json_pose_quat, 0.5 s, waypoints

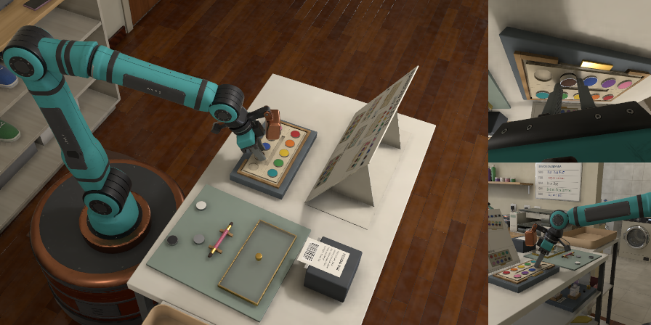R 453 355 56, 28 35 -90, -79 62 0, 28. Camera 1304 -408 1328, -51 41 -76, 63 78 0
{"arm": {"position": [0.453, 0.355, 0.056], "rotation": [0.205, -0.426, 0.876, 0.098], "gripper": 0.028}}

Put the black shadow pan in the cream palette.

{"arm": {"position": [0.451, 0.353, 0.051], "rotation": [0.257, -0.419, 0.862, 0.124], "gripper": 0.021}}
